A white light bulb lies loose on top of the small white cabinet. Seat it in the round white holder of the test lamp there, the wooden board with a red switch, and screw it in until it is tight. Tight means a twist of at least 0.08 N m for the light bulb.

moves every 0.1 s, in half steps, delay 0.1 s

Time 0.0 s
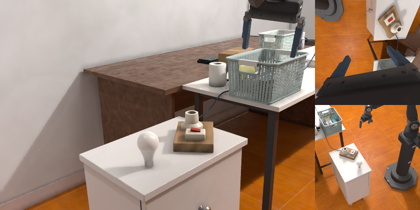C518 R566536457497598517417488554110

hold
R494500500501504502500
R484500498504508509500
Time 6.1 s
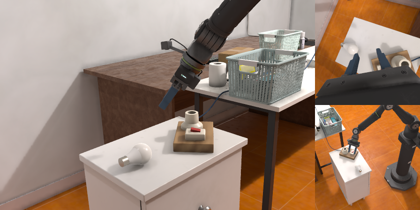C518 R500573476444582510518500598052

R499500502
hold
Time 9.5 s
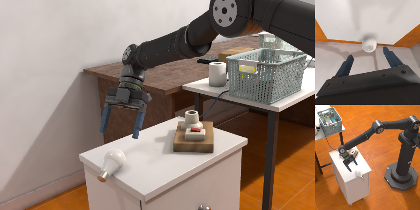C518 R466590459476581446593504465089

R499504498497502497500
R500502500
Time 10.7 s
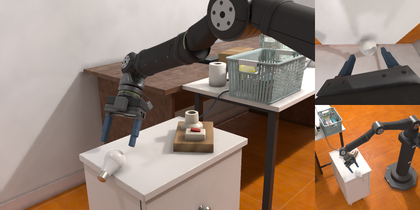C518 R465596455476580445592500460077

R491540473500504500500
R490534477501504498500
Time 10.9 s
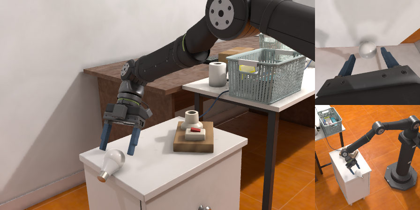C518 R464601451475580445591500459077

R491526481
R492522485502502501500
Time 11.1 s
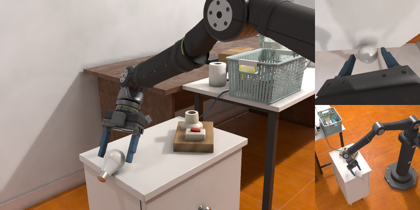C518 R463604449475580445591500458077

R496514493
R498510493500502500500
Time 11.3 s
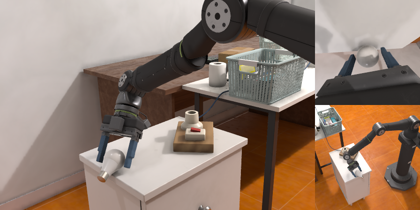C518 R462607447474580446590500457077

hold
hold
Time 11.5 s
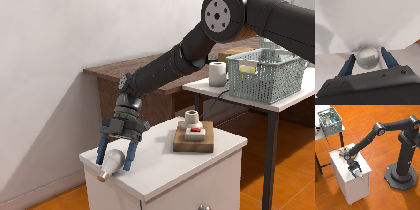C518 R462608446474580446590500456077

hold
R500500500500500500474
hold
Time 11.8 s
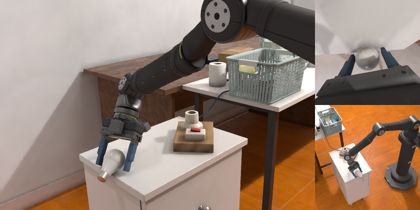C518 R462608446474580446590500456077

hold
hold
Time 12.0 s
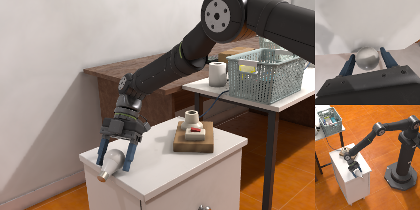C518 R462608446474580446590500456063

hold
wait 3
R499492502501498502500
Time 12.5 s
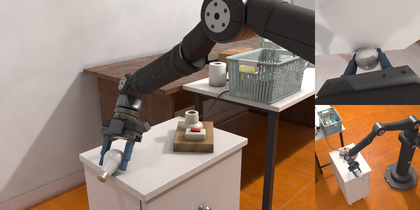C518 R462608446474580446590500456055

R499484502
R501468502505494505500
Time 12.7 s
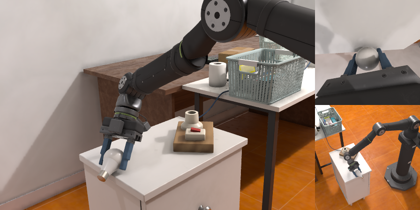C518 R462607446474580446590501457055

R505456505508490508500
R511440511513484514500
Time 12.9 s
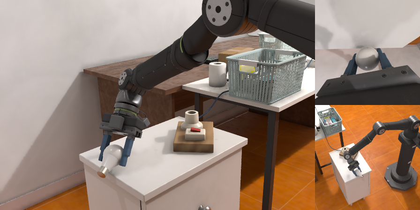C518 R462603446473581447591504459055

R520430520518476519500
R529426531522468525500
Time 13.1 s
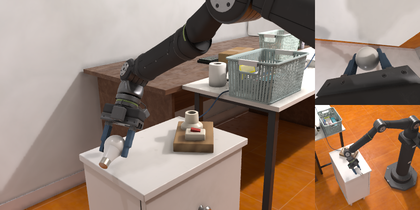C518 R464597448472582450593512466055

R540430538528462528500
R544440543531460531500
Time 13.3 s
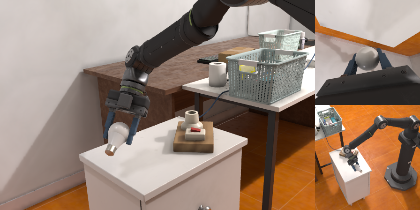C518 R467589452470583454595524480055

R548448546533458530500
R549456548536456528500
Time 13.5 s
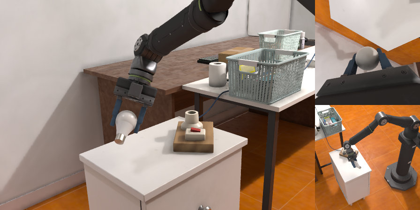C518 R472583456466585459593536498055

R551464549536456526500
R553470549535458524500
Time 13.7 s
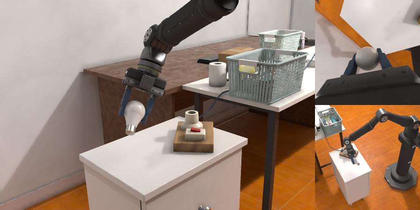C518 R478578461463586465588545518055

R554474552537456524500
R554478554537456523500
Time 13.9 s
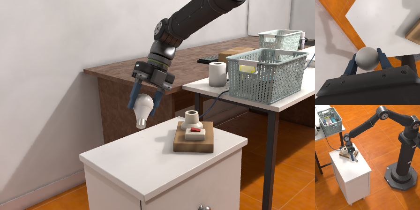C518 R483575467461587470579549538055

R556480554538456521500
R556484552538458519500
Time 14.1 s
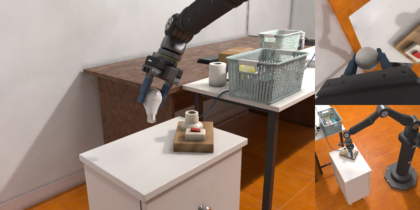C518 R489573473458587476567548557055

R560486555541456517500
R559490557541456515500
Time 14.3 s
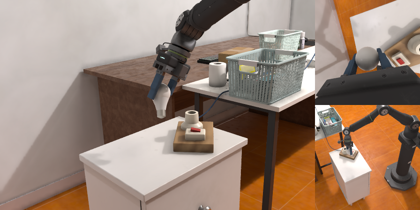C518 R496571479455587482553543573055

R559494557541456515500
R562498560542456513500
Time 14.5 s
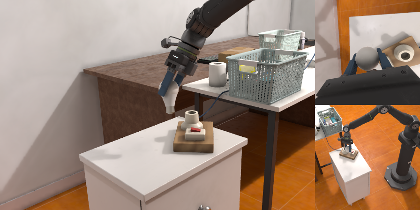C518 R502570485452587488537533587055

R562500560542460511500
R558502555537466508500
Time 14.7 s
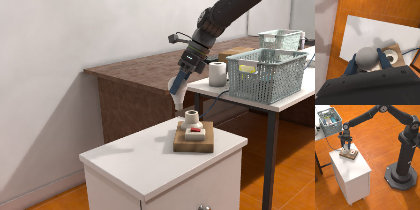C518 R509570491449586493521520596055

R548504544529472506500
R533504530520480503500
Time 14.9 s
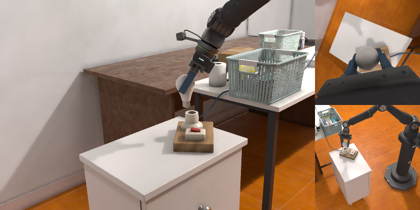C518 R515570497448585498509508599055

R518504517512490501500
R508504508
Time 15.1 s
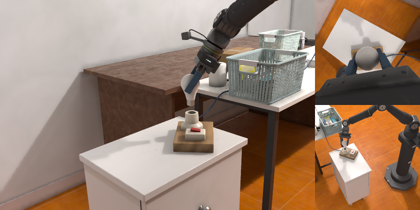C518 R518571500447585500503502600055

R505502503502498501500
R502500501
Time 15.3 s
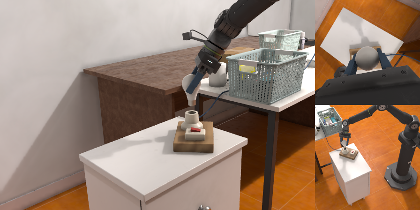C518 R519571500447585501502500600055

R502500501
hold
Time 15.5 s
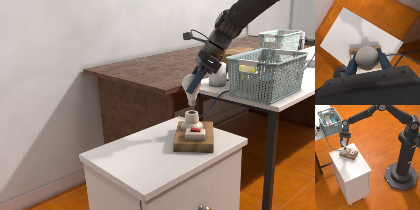C518 R519571500446584501501500600055

hold
hold
R500504500
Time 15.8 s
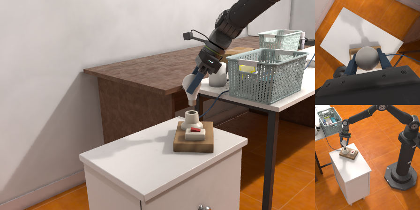C518 R519571500446584501501500600055

R498508501
R498514501
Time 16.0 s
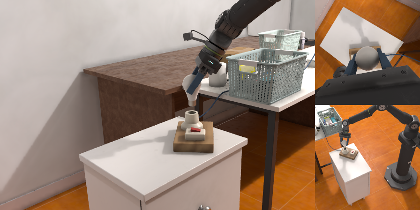C518 R519572501446584501501500600055

R498520499
R498524499
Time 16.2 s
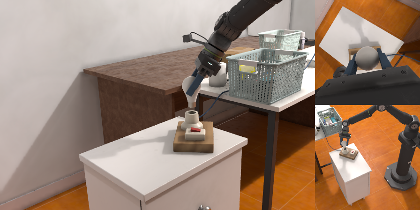C518 R519573501446584501501500600055

R498526499
R499526502
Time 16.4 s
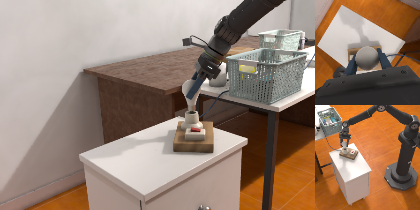C518 R518576501446584501501500600055

R500524500
R500518500
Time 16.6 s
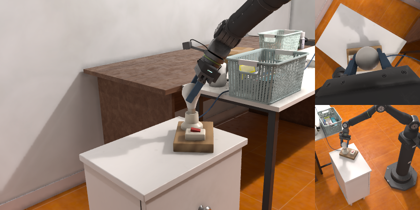C518 R518579501446584501501500600055

R500514500
R500510500
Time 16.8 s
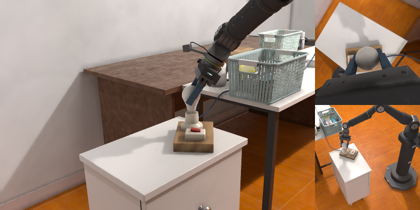C518 R518581501446584501501500600055

R500508500501500498500
hold
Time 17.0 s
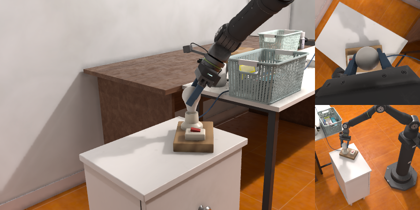C518 R518581501446584501501500600055

hold
R499506504499526498500
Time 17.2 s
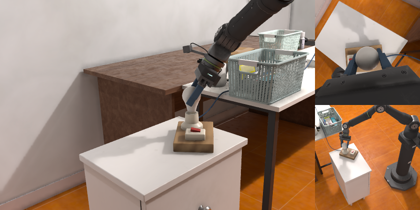C518 R519581501447585501501500600055

R500508506499552496500
R500508506498568491500
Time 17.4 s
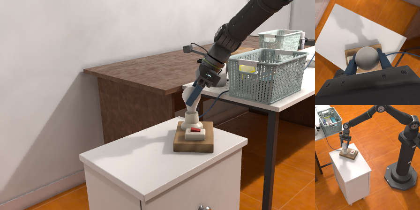C518 R519581501448585508514500599055

R503508505495572488500
R503508505491566487500
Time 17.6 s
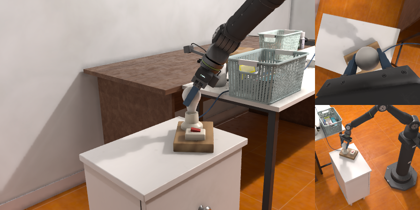C518 R519581502454587520539500592055

R503506503489562487500
R503506503487558488500
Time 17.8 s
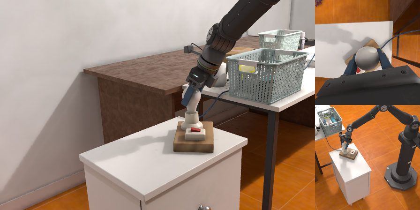C518 R520582502464589527559500580055

R504506501487558488500
R504506501483560487500
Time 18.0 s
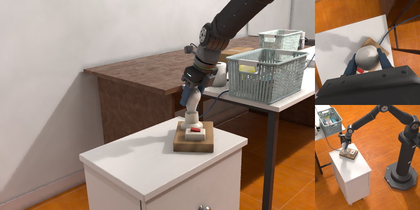C518 R520582502474592529575500566055

R502506499478566488500
R502506499473578491500
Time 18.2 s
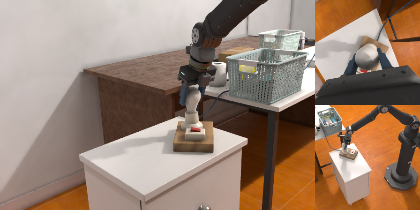C518 R521582502485595528588500547055

R503506497471588494500
R503506497469594498500
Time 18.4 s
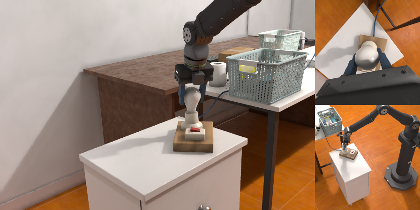C518 R521582502495597522598501519055

R503506497470598502500
R501506498478598506500
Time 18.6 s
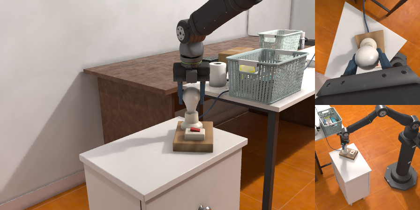C518 R521582501501599512599501484055

R501504498483604508500
R502504501490602506500
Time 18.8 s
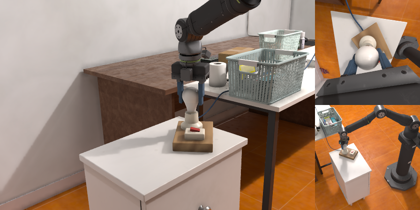C518 R521582501501600504586501449055

R502504501495602505500
R502504499498602501500
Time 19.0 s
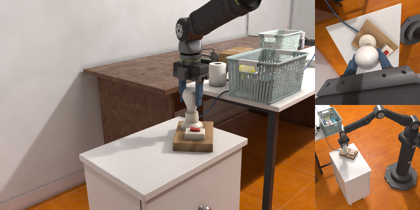C518 R521583501500600501561500421055

R504504499498604499500
R502504499498604499500
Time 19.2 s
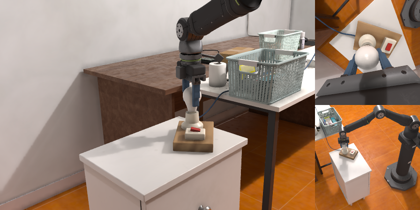C518 R521583501500600500528500404055

R502504499500606500500
R501504496500602500500
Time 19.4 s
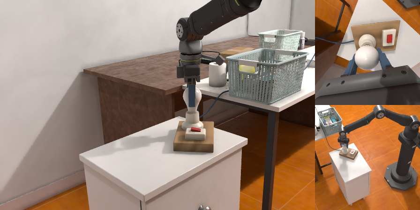C518 R521583501500600500490500401055

R501504496499602502500
R501504496499586502500
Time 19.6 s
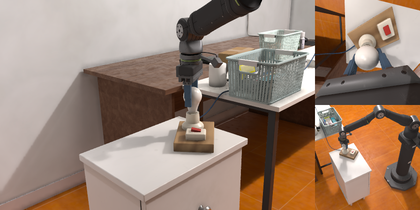C518 R521583501500600500453500412055

R501504498498566499500
R499504498498540499500
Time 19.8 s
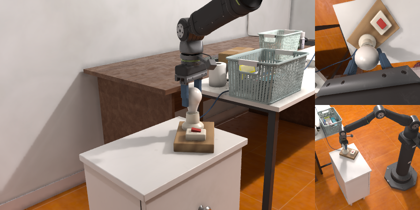C518 R522583501500600501430500429055

hold
hold
